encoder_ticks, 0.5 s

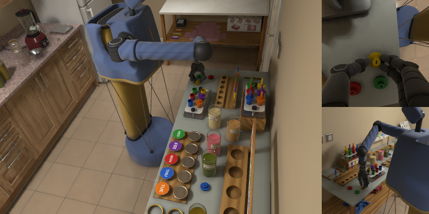R joints 97 -7 -111 117 -67 -1 33, 421 209 31, -5 -1 -100, -100 2 5, 24, tips 0 -24 176, 15 22 177, -15 22 177. Torso joints 698. Base. Camera 1188 -1379 1397, -44 59 -68, 86 50 -11
3146,1973,786,3383,1289,2032,2424,24,0,-24,176,15,22,177,-15,22,177,698,0,0,2048

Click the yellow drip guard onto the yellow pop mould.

3144,1972,783,3382,1290,2029,2423,8,0,-20,177,15,18,178,-15,19,178,698,0,0,2048
